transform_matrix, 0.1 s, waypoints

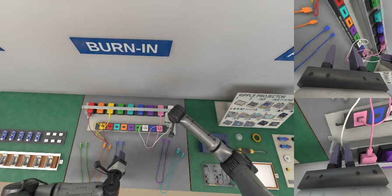R 375 -153 143, 1 -1 -100, 4 100 -1, 11. L 168 157 153, 72 -1 -69, 50 -69 52, 38. Base. Head 0 69. Camera 216 0 940, 36 0 -93, 0 -100 0
right matrix: -0.999 0.039 0.014 0.375 0.039 0.999 -0.006 -0.153 -0.014 -0.005 -1.000 0.143; gripper: 0.011
left matrix: 0.484 0.498 0.720 0.168 0.722 -0.692 -0.006 0.157 0.495 0.523 -0.694 0.153; gripper: 0.038
base: 0.000 0.000 0.000
head: -0.001 1.199

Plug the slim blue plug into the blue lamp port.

right matrix: -0.999 0.051 -0.002 0.387 0.051 0.999 0.000 -0.155 0.002 0.000 -1.000 0.143; gripper: 0.000
left matrix: 0.491 0.490 0.720 0.169 0.710 -0.704 -0.006 0.157 0.504 0.514 -0.694 0.153
